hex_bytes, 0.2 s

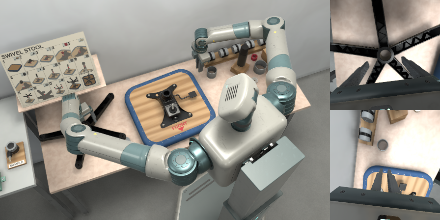R 127 1623 1184, 0 100 0, 40 1 -92, 17. L -501 1694 869, 0 100 0, 81 0 58, 122. Base. Camera 1784, -3 87 49, 100 4 0

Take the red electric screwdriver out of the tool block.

A408217117F38058019628008057FD8008008000C0800800800
